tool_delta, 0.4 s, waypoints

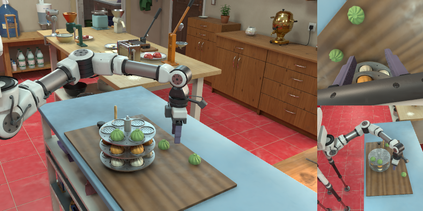R 83 564 1026, -1 100 -1, 8 -1 -100, 60. Base. Camera 706, 1 40 92, 100 -4 0

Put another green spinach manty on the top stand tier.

R582480574500501507500 B500500500
